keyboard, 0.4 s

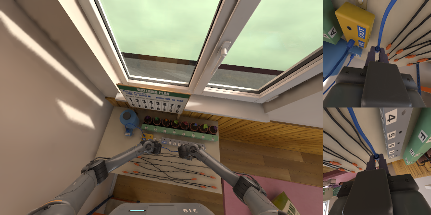R 251 946 13, 51 86 -3, 25 -12 96, 14. L -142 952 73, -50 85 15, -3 15 -99, 15. Base. Head 0 66. Camera 1019, 0 91 41, 100 0 0

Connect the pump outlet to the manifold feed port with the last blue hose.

R> a32 r36 w15 i7 e7 j12 x14 L> d2 r25 i5 q7 l13 x15
